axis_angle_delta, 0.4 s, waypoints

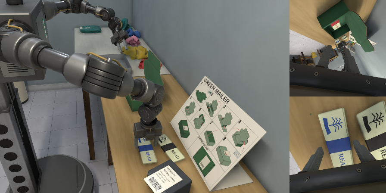R 525 -388 835, 0 14 -99, 100 -4 0, 76. L 551 271 1029, 13 -81 -57, 74 -31 60, 32. Base. Camera 297 -1086 1529, 25 82 -52, 96 -26 5

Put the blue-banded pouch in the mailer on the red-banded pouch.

right position: 0.0 0.0 -2.1; rotation: 0.58 -0.81 -0.10 0.5; gripper: 5.0
left position: 0.0 0.0 0.0
